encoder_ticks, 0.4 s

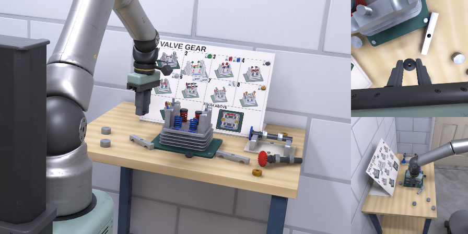R joints -10 41 -10 84 8 56 104, 635 28 90, 1 0 -100, -96 28 -1, 24. Torso joints 518. Camera -808 -461 545, 92 24 -29, 28 -96 8
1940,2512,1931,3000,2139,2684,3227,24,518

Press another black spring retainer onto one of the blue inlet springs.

2023,2438,1939,2994,2116,2763,3055,0,518
